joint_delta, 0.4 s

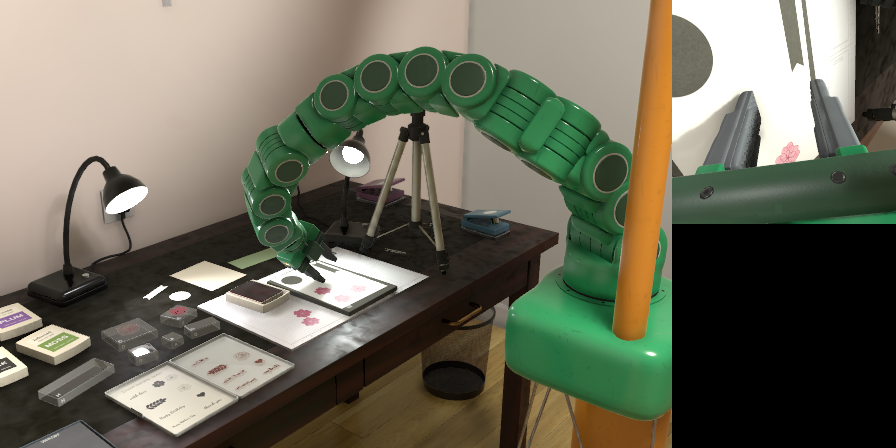R joints -61 18 25 18 112 -28 55, 619 160 49, 0 -70 -71, -1 -71 70, 43. Camera -474 1303 731, 64 -69 -35, -74 -67 -2

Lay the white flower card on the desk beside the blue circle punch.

R474510498484543493483502
